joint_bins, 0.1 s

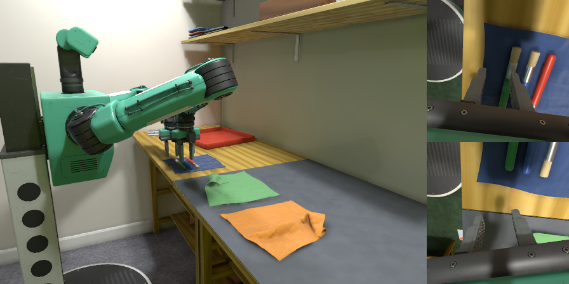R joints 118 34 -115 125 -76 70 -18, 440 -104 80, 0 0 -100, 98 20 0, 41. L joints 97 29 -96 120 93 -88 -7, 448 78 51, 0 5 -100, 99 -13 0, 35. Torso joints 493. Base. Camera -46 -1173 443, 48 84 -25, 87 -50 0

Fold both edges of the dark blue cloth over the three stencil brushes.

126 121 128 127 126 124 148 86 128 132 129 131 128 129 127 81 128 128 128 128
